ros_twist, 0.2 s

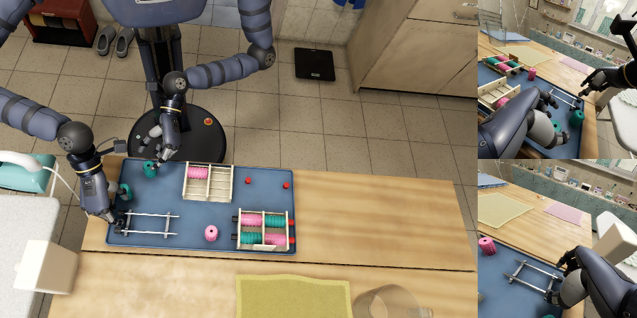R 553 -221 111, 12 32 -94, 94 -34 0, 32, tips 15 14 124, 15 79 125, 6 44 74, -10 40 66, -21 39 60. L 421 -130 105, 27 -77 -57, -94 -33 0, 32, tips 15 -14 125, 15 -80 126, 7 -43 74, -10 -41 66, -21 -39 60. Camera 856 -84 937, -39 22 -89, 31 95 10

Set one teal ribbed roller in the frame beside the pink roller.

right_twist: {linear: {x: 0.000, y: 0.000, z: 0.000}, angular: {x: 0.00, y: 0.00, z: 0.00}}
right_gripper: {position: 0.032}
right_thumb: {thumb_x: 0.000, thumb_y: 0.000, thumb_z: 0.000}
right_index: {index_x: 0.000, index_y: 0.000, index_z: 0.000}
right_middle: {middle_x: 0.000, middle_y: 0.000, middle_z: 0.000}
right_ring: {ring_x: 0.000, ring_y: 0.000, ring_z: 0.000}
right_little: {little_x: 0.000, little_y: 0.000, little_z: 0.000}
left_twist: {linear: {x: -0.001, y: -0.003, z: -0.082}, angular: {x: 0.00, y: 0.00, z: 0.00}}
left_gripper: {position: 0.032}
left_thumb: {thumb_x: 0.000, thumb_y: 0.000, thumb_z: 0.000}
left_index: {index_x: 0.000, index_y: 0.000, index_z: 0.000}
left_middle: {middle_x: 0.000, middle_y: 0.000, middle_z: 0.000}
left_ring: {ring_x: 0.000, ring_y: 0.000, ring_z: 0.000}
left_little: {little_x: 0.000, little_y: 0.000, little_z: 0.000}
